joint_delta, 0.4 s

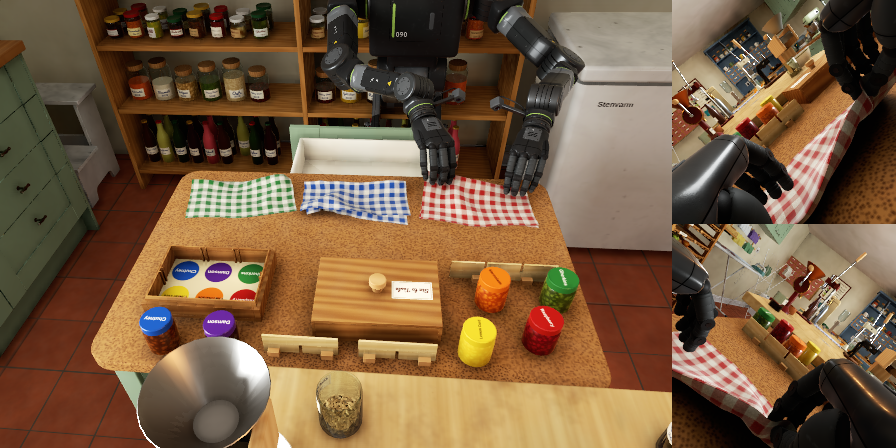R joints 84 -1 -59 49 27 -45 33, 772 63 909, 42 14 -90, 85 29 44, 0, tips 15 45 122, 23 56 125, 5 55 125, -13 50 122, -28 52 109. L joints 77 34 -56 66 58 -39 7, 764 215 886, 41 -14 -90, -85 31 -44, 34, tips 15 -22 124, 21 -72 125, 4 -72 125, -13 -73 122, -27 -74 109. Torso joints 191. Base. Camera 1715 -55 1590, -75 -10 -66, -11 99 -3

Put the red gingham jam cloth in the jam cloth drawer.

R504500503496515501488500t503523488i497484493m500492497r500500500l500500500 L499500499501499499502502t500501500i500500500m500500500r500500500l500500500 B500500500
